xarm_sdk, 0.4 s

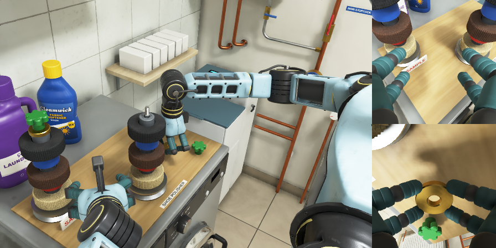R 529 -204 45, 0 0 -100, 87 -50 0, 24, tips 19 -20 109, 19 21 109, -19 21 109, -19 -21 109. L 493 119 174, 66 -56 -50, -64 -77 0, 70, tips 19 43 131, 19 -43 131, -19 -43 131, -19 43 131. Base. Camera 130 452 678, 39 -72 -57, -85 -51 7
right.set_servo_cartesian([529.3, -203.8, 45.0, 180.0, -0.1, 60.3])
right.set_gripper_position(185)
right.move_thumb(18.6, -19.8, 108.9)
right.move_index(18.6, 20.7, 108.9)
right.move_middle(-18.6, 20.6, 108.9)
right.move_ring(-18.6, -20.6, 108.9)
left.set_servo_cartesian([492.8, 119.1, 173.5, -179.9, -60.1, -40.1])
left.set_gripper_position(529)
left.move_thumb(18.6, 42.8, 131.2)
left.move_index(18.6, -43.0, 130.9)
left.move_middle(-18.6, -43.0, 131.0)
left.move_ring(-18.6, 42.6, 131.0)
base.move(0.0, 0.0, 0.0)

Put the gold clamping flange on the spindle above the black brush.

right.set_servo_cartesian([536.4, -206.6, 155.2, 180.4, 0.0, 59.4])
right.set_gripper_position(71)
right.move_thumb(18.6, -16.9, 107.7)
right.move_index(18.6, 16.1, 106.7)
right.move_middle(-18.6, 16.8, 106.6)
right.move_ring(-18.6, -16.2, 106.5)
left.set_servo_cartesian([492.4, 119.3, 173.6, -179.9, -60.1, -40.1])
left.set_gripper_position(528)
left.move_thumb(18.6, 43.0, 131.2)
left.move_index(18.6, -42.7, 131.5)
left.move_middle(-18.6, -43.1, 131.1)
left.move_ring(-18.6, 42.6, 130.8)
